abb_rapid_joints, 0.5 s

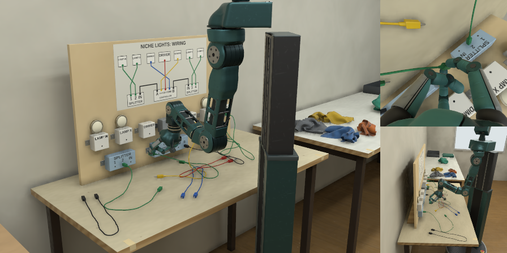R joints 51 5 110 0 -111 -38, 382 -276 101, 66 -18 -73, 72 -14 68, 21, tips 0 30 106, 12 7 150, -11 7 149. Torso joints 763. Base. Camera 151 1479 735, 4 -96 -28, -100 -4 -1
MoveAbsJ [50.6,4.8,109.9,0.2,-110.9,-37.8], vmax, fine, tool0;
g_MoveTo 21.3;
Set_thumb [0.0,29.8,105.9];
Set_index [12.0,6.9,149.7];
Set_middle [-11.5,6.6,149.2];
Set_torso [762.6];
Set_base [0.0,0.0,0.0];

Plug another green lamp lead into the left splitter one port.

MoveAbsJ [20.9,5.6,106.8,-2.3,-108.8,12.6], vmax, fine, tool0;
g_MoveTo 6.5;
Set_thumb [0.0,29.4,106.4];
Set_index [-5.8,-3.9,137.2];
Set_middle [6.0,-4.1,136.8];
Set_base [0.2,0.0,0.0];
